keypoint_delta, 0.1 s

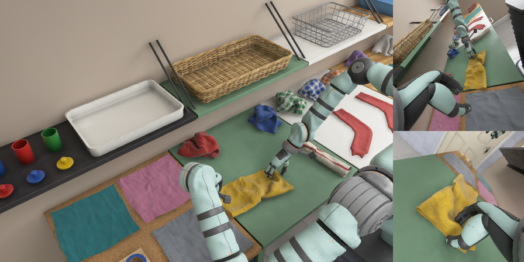R 274 1014 918, 0 100 0, -92 0 -38, 35, tips 13 16 104, 18 64 105, 4 63 105. L 22 813 658, 0 100 0, -33 0 -94, 32, tips 13 -17 105, 18 -62 105, 3 -62 105. Base. Camera 1028, -3 65 76, 100 4 0

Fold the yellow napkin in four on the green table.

R500503500496499498504499501t500500500i500500500m500500500 L500500500501500504498500496t500500500i500500500m500501500 B500500500
